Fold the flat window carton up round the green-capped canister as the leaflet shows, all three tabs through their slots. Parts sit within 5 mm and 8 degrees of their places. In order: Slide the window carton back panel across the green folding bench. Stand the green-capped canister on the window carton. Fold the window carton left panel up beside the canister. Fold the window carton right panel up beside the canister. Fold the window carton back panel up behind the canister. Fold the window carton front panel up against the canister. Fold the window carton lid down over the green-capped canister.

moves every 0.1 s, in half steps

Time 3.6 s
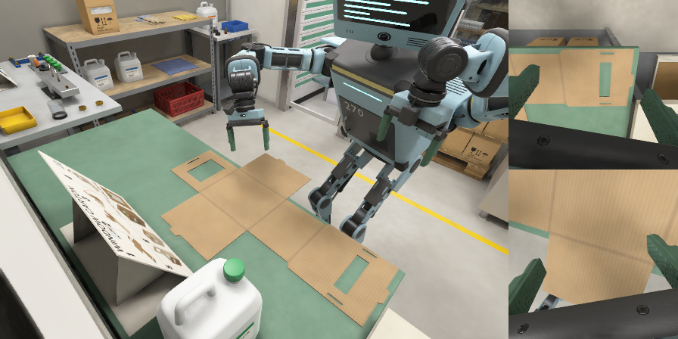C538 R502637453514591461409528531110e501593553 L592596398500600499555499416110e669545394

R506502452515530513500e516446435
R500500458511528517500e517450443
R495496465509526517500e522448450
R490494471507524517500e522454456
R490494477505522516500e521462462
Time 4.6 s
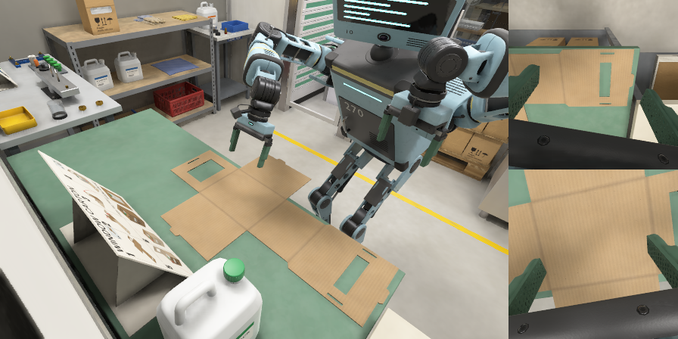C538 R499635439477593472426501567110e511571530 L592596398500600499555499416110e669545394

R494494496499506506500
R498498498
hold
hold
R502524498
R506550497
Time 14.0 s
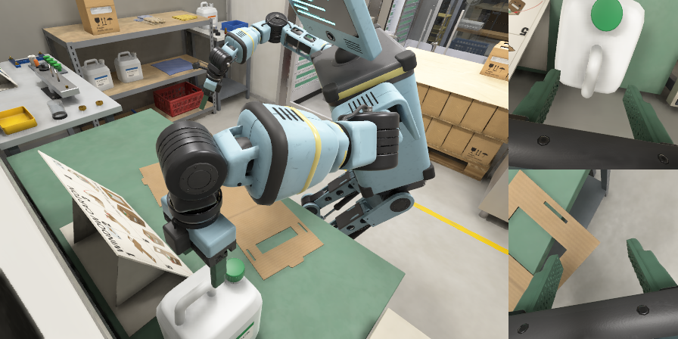C538 R449645548463593501505501600071e525575597 L483603322499600500570500428064e550563358

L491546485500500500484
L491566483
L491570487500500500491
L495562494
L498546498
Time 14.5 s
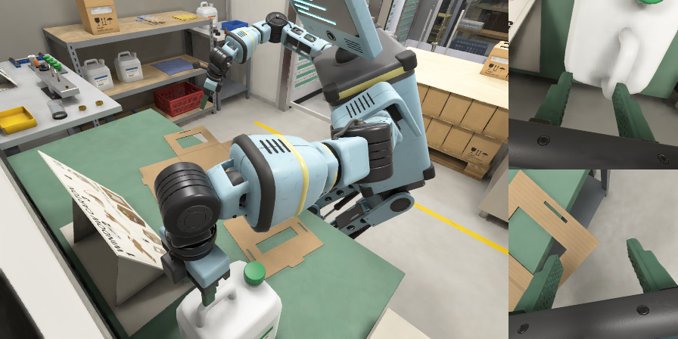C538 R449644548462593501505501600071e525575597 L481616319499600498570499428045e548568356

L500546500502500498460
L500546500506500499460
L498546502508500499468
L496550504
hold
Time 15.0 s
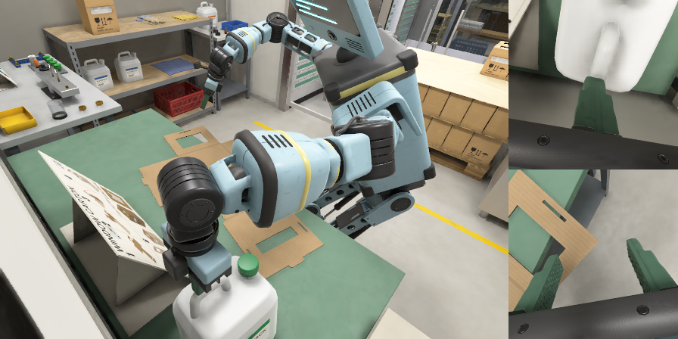C538 R450645549462593501505501600071e525575597 L481615319499600497570498428000e548568357

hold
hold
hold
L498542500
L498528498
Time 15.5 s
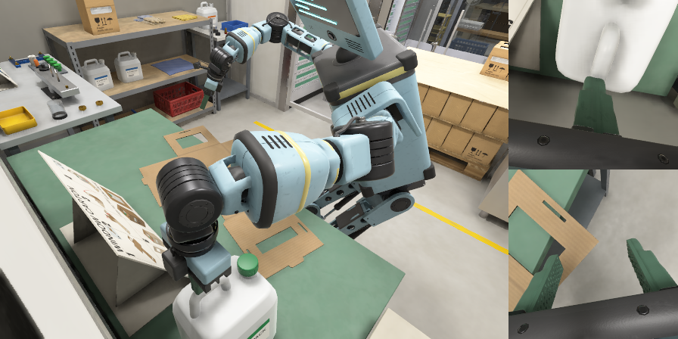C538 R449645549462593501505501600071e525575597 L481615319499600498570499428000e548568357

L503520494
L509514489
L513512485
L513508483502502500510
L513492487502502500507
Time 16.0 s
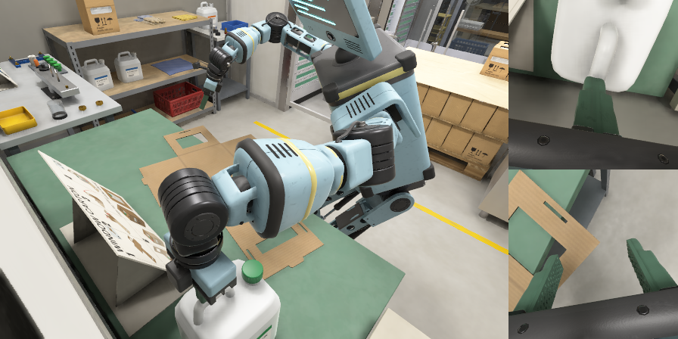C538 R449645548462593501505501600071e525575598 L484616315500600499569499428000e549569356

L513474493502500500540
L517460508500502500540
L527458516500504500540
L529464519500504500540
L523472514500502500540
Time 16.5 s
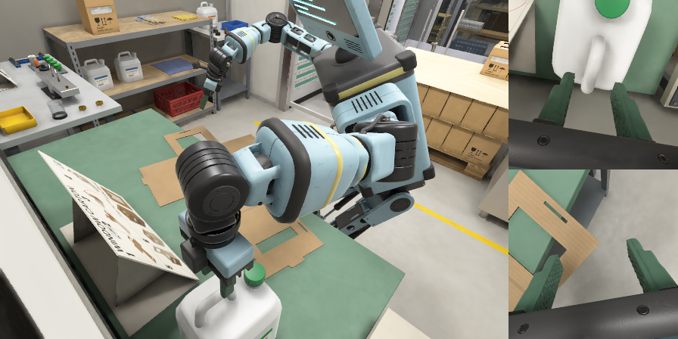C538 R449644548462593501505501600071e525575597 L490606318500600500567500426048e556565354

L513486509500502500529
L504496504
L500500500
hold
L500504500500500500494
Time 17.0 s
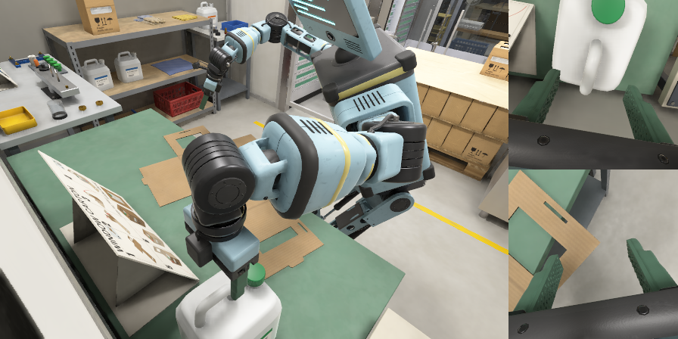C538 R449645548463593501505501600071e525575597 L491605318500600500567500426069e559564353

L498522498500502500500
L494542496500504500489
L494558496
L496564498500502500492
L498556500
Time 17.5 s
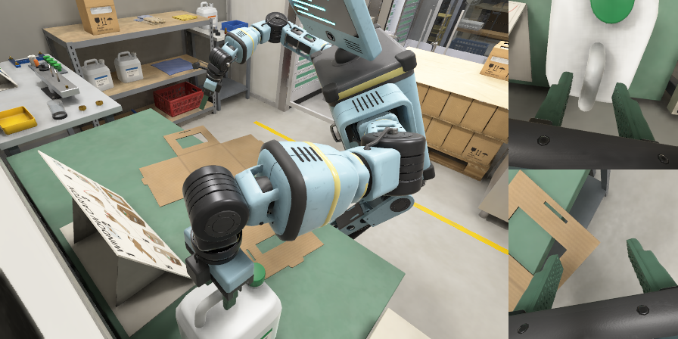C538 R449645548463593501505501600071e525575597 L490618317500600500565500424044e559568351

L500542500e505524488
L500522500
L500508500
hold
L500500500500500500460
L500500500500500500460
